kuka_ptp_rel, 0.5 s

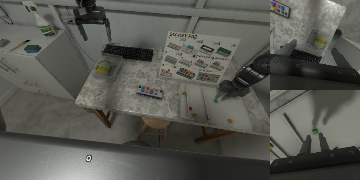R joints 102 59 -124 96 -66 4 -37, 484 -479 56, 0 0 -100, -29 -96 0, 25. L joints 129 18 -127 80 -75 40 145, 588 235 325, 0 0 -100, 0 100 0, 110. Torso joints 668. Base. Camera 121 7 601, 56 5 -83, 10 -100 0

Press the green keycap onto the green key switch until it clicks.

R: PTP_REL {A1 -2.85, A2 -0.49, A3 -0.09, A4 -1.37, A5 2.36, A6 -1.01, A7 -0.62}
L: PTP_REL {A1 -0.04, A2 -0.09, A3 -0.05, A4 -0.15, A5 0.00, A6 0.06, A7 -0.08}
